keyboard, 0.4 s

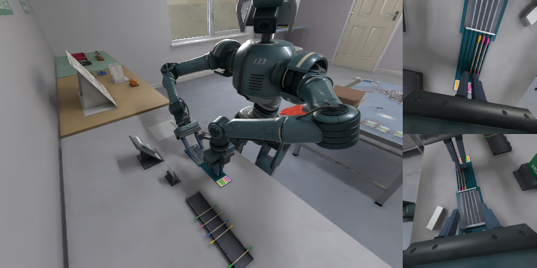R -44 528 618, 39 73 -56, -82 0 -57, 51. L 47 535 491, 0 100 1, 82 0 57, 9. Base. Camera 558, -2 58 81, 100 4 0

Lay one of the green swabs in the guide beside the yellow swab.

R> x8 L> a3 r24 s14 q9
